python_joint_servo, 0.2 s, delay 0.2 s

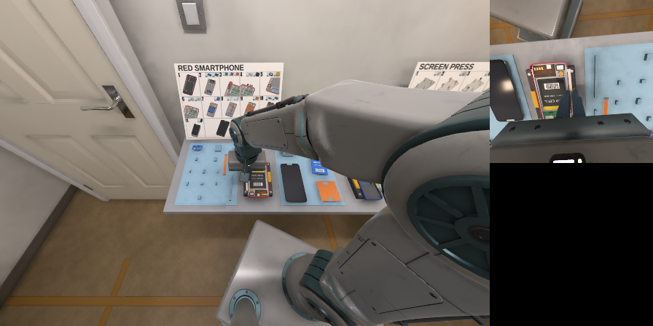R joints -74 5 -17 126 2 49 29, 254 303 53, 0 0 -100, -44 90 0, 4. Torso joints 405. Base. Head 26 55. Camera -12 182 553, 52 25 -82, 44 -90 0
arm.servo_j([-1.284, 0.092, -0.295, 2.199, 0.033, 0.857, 0.509])
arm.gripper.move(0.004)
torso.move(0.405)
base.move(0.000, 0.000, 0.000)
head.move(0.452, 0.959)

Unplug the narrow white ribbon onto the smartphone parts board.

arm.servo_j([-1.400, 0.173, -0.228, 2.131, 0.051, 0.833, 0.689])
arm.gripper.move(0.006)
